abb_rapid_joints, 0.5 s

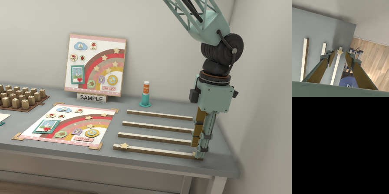R joints 68 53 77 0 50 17, 375 -867 57, 0 0 -100, -100 -8 0, 48. Torso joints 121. Camera -198 -687 464, 92 3 -39, 6 -99 8
MoveAbsJ [68.4,52.9,77.4,0.2,49.7,16.7], vmax, fine, tool0;
g_MoveTo 47.9;
Set_torso [120.6];

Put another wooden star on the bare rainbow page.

MoveAbsJ [68.3,54.0,77.7,0.2,48.1,16.8], vmax, fine, tool0;
